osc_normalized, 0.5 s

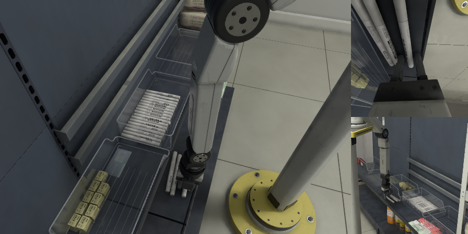R 378 -97 16, 11 -4 -99, -78 62 -11, 24. Camera 574 198 719, -31 -58 -75, -89 46 1

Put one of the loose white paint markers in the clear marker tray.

[0.000, 0.000, 0.072, 0.000, 0.000, 0.000, 1.00]
